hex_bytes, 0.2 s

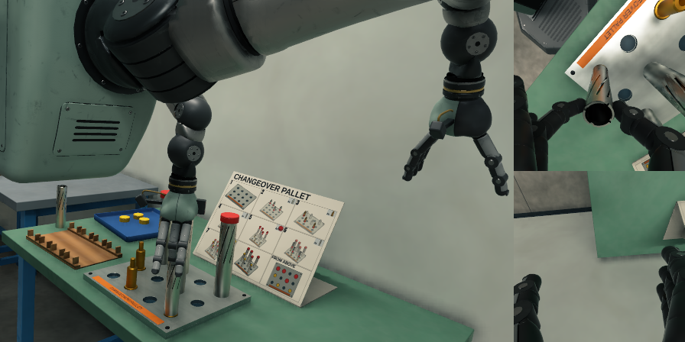R 361 99 725, 22 94 27, -76 0 66, 126, tips 0 -75 145, 23 74 147, 0 74 147, -23 74 147. L -136 366 882, 0 100 -2, 2 2 100, 25, tips 0 22 144, 23 -86 142, 0 -21 146, -23 -78 145. Base. Camera 524, 2 18 98, 99 -12 0

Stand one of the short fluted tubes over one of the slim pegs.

800800800800800800000800800800800800800800800800800800800800800800800800800CB080086781A8008107FD8007498358007F6804800800800
